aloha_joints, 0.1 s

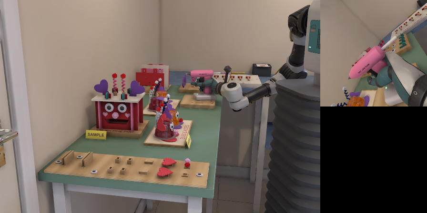R joints -26 39 99 -63 -69 -163, 354 -542 99, 91 -41 -5, -40 -91 9, 0, tips 14 21 124, 19 34 101, 6 36 103, -8 23 73, -17 28 87. Torso joints 360. Base. Camera 774 1088 434, -14 -95 -27, -99 15 0
[-0.460, 0.680, 1.729, -1.100, -1.205, -2.848, 0.00, 0.014, 0.021, 0.124, 0.019, 0.034, 0.101, 0.006, 0.036, 0.103, -0.008, 0.023, 0.073, -0.017, 0.028, 0.087, 0.360, 0.000, 0.000, 0.000]

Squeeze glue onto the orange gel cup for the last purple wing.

[-0.459, 0.679, 1.725, -1.096, -1.200, -2.840, 0.00, 0.014, 0.022, 0.124, 0.019, 0.033, 0.101, 0.006, 0.036, 0.103, -0.008, 0.023, 0.072, -0.016, 0.028, 0.086, 0.360, 0.000, 0.000, 0.000]
